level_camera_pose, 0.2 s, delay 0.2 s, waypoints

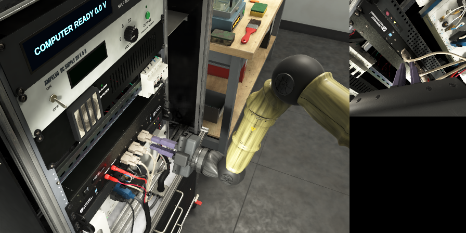R -52 676 601, -91 0 43, -19 90 -40, 13. Camera 966, 0 69 72, 100 0 0
R487669400409500543481590460013

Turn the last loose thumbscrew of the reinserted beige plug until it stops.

R488666400409499542488596476013
